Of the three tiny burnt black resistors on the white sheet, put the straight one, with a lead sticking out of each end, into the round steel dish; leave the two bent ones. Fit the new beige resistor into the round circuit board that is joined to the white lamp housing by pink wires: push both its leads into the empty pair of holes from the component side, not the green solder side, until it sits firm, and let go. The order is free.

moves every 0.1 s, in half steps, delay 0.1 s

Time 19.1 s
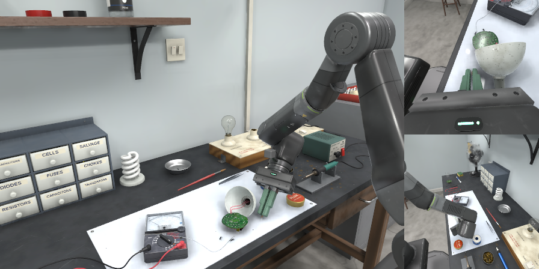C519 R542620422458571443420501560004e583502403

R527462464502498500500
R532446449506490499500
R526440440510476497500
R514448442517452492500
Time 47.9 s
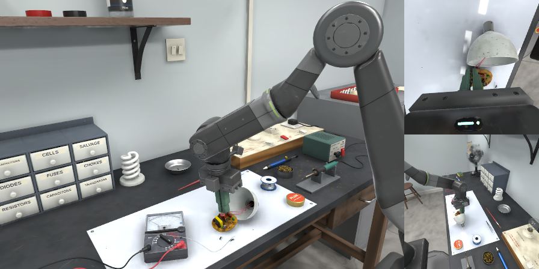C519 R515618424510599499577492436007e565500379

hold
R502498498
R502498500
R502496502
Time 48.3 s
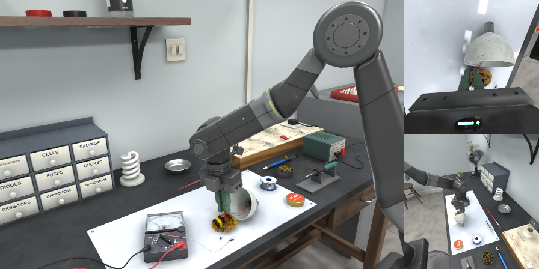C519 R516618424511599499577491436008e565500379

R504494503
R504490503
R502482500
R498476498
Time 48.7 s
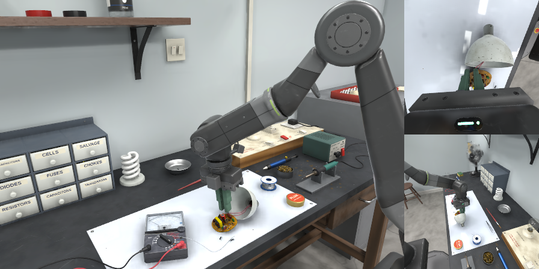C519 R516616425511599499577491436008e566500379

R496476497
R495480495
R497488496
hold
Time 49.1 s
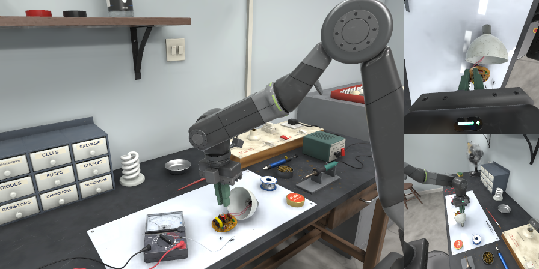C519 R515612424511599499577491436008e567499378

hold
hold
R502488498500500500506
R502478498500500500511
R500466498
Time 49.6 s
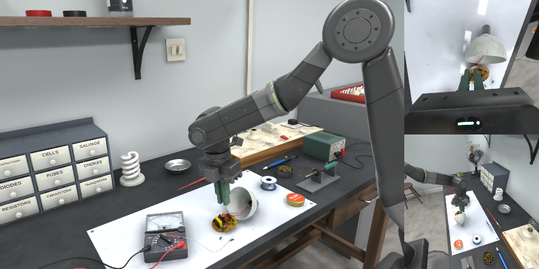C519 R515609424511599499577491436019e568498377

R500458500
R502462500
R502474498
R500486498
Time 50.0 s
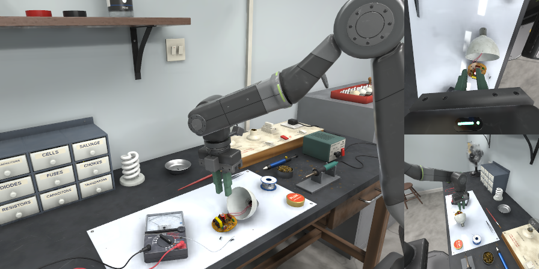C519 R515602424511599499577491436019e572496376

hold
R502498500
hold
hold
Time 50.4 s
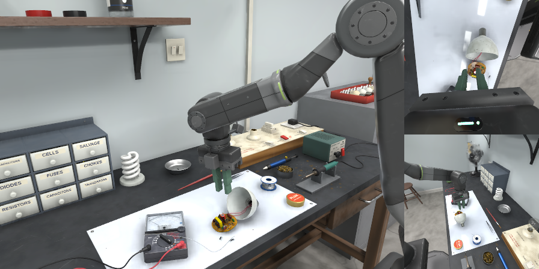C519 R515601424511599499577491436019e572496375

hold
hold
hold
hold
